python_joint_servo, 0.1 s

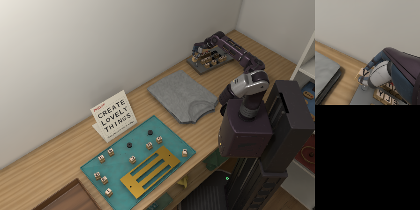R joints 109 129 -93 89 84 -62 16, 186 -653 121, 23 17 -96, 60 -80 -1, 7, tips 14 24 105, 13 50 105, 6 38 54, -8 35 48, -18 35 44. Torso joints 593. Base. Camera 384 696 1246, 1 -65 -76, -100 -3 1
arm.servo_j([1.903, 2.257, -1.629, 1.548, 1.464, -1.077, 0.287])
arm.gripper.move(0.007)
arm.move_thumb(0.014, 0.024, 0.105)
arm.move_index(0.013, 0.050, 0.105)
arm.move_middle(0.006, 0.038, 0.054)
arm.move_ring(-0.008, 0.035, 0.048)
arm.move_little(-0.018, 0.035, 0.044)
torso.move(0.593)
base.move(0.000, 0.000, 0.000)

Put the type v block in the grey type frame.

arm.servo_j([1.954, 2.236, -1.609, 1.258, 1.537, -1.107, 0.009])
arm.gripper.move(0.000)
arm.move_thumb(0.015, 0.032, 0.103)
arm.move_index(0.014, 0.042, 0.104)
